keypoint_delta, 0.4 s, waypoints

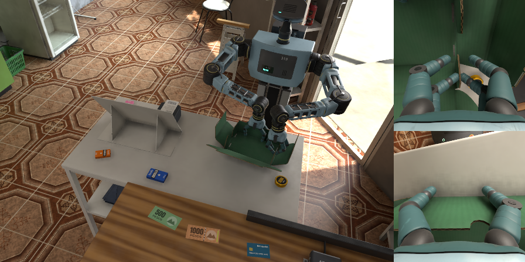R 341 1154 1206, 3 100 7, 89 0 -45, 80, tips 19 -49 131, 19 48 131, -19 50 131, -19 -47 131. L 411 1088 1027, 11 99 -7, 89 -13 -43, 30, tips 19 23 131, 19 -23 131, -19 -7 127, -19 7 127. Base. Camera 2022, 1 68 73, 100 -2 0

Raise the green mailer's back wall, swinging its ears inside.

R495510497500500505509499502t500500500i500501500m500499500r500501501 L522524543502501502502501502t500500500i500500500m500514491r500486491 B500500500
